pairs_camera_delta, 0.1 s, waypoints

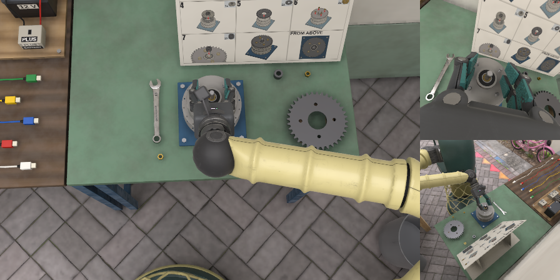R 4 -108 1033, -3 -58 81, 100 -4 1, 59. Camera 1115, 0 -26 -97

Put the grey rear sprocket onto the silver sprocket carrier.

position x=+4 y=-4 z=-34 rotation rx=-0.2 ry=+0.1 rz=+0.0 grip=+3
